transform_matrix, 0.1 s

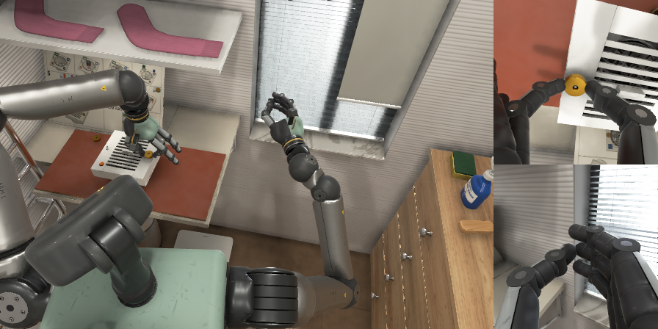R 635 -261 230, 95 30 10, 30 -95 7, 0, tips 0 -8 144, 23 2 146, 0 6 147, -23 2 146. L 520 102 124, 0 0 -100, 8 100 0, 19, tips 0 19 145, 23 -87 141, 0 -18 146, -23 -84 142. Base. Camera -184 -181 944, 63 -1 -77, 2 -100 2
right matrix: -0.118 0.297 0.948 0.635 0.041 -0.952 0.304 -0.261 0.992 0.075 0.100 0.230; gripper: 0.000; thumb: 0.000 -0.008 0.144; index: 0.023 0.002 0.146; middle: 0.000 0.006 0.147; ring: -0.023 0.002 0.146
left matrix: -0.997 0.080 0.003 0.520 0.080 0.997 0.001 0.102 -0.003 0.001 -1.000 0.124; gripper: 0.019; thumb: 0.000 0.019 0.145; index: 0.023 -0.087 0.141; middle: 0.000 -0.018 0.146; ring: -0.023 -0.084 0.142
base: 0.000 0.000 0.000

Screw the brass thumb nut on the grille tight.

right matrix: -0.118 0.297 0.947 0.635 0.042 -0.952 0.304 -0.261 0.992 0.075 0.100 0.230; thumb: 0.000 -0.006 0.143; middle: 0.000 0.003 0.145
left matrix: -0.861 0.509 0.002 0.520 0.509 0.861 0.000 0.103 -0.002 0.002 -1.000 0.125; gripper: 0.005; thumb: 0.000 0.009 0.141; index: 0.023 -0.085 0.142; middle: 0.000 -0.003 0.141; ring: -0.023 -0.079 0.145
